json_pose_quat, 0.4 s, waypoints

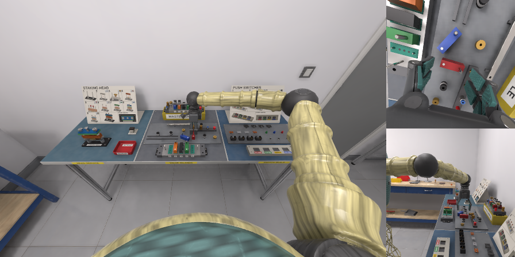R 789 -131 83, 0 0 -100, 98 -19 0, 79. Head -10 42. Camera 133 -15 684, 73 -12 -67, -17 -99 0
{"arm": {"position": [0.789, -0.131, 0.083], "rotation": [0.000, -0.770, -0.638, -0.002], "gripper": 0.079}, "head": [-0.169, 0.733]}

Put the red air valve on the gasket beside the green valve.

{"arm": {"position": [0.794, -0.134, 0.029], "rotation": [-0.002, -0.773, -0.635, -0.005]}}
